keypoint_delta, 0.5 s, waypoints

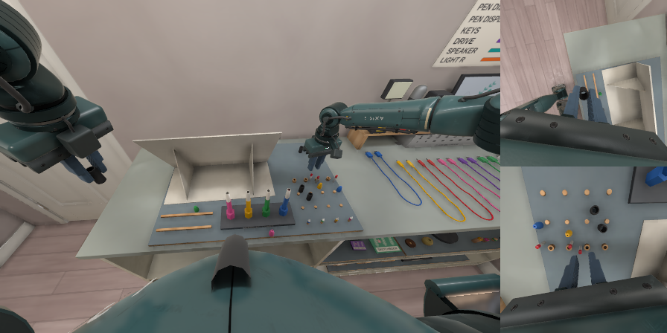R 241 449 441, 0 100 -1, -96 0 -28, 20. L -294 228 212, -24 97 9, 35 0 94, 16. Base. Head -4 46. Camera 556, 0 71 70, 100 0 0

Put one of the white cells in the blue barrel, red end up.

R508528508498501504500501501 L500500500494500485505500515 E501500
